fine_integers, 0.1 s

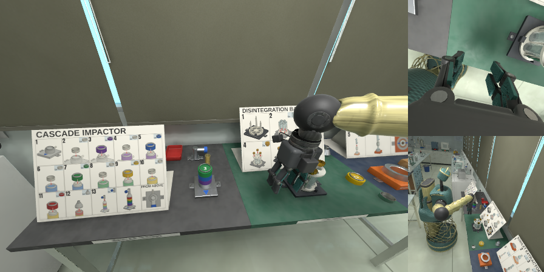R 465 -198 127, 1 2 -100, 23 -97 -1, 58. Base. Camera 139 12 471, 85 12 -51, 14 -99 0
46532,-19753,12705,-31061,-3581,-125,5824,0,0,0

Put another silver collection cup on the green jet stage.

45727,-25224,12381,-31172,-3586,-59,5825,3,2,0
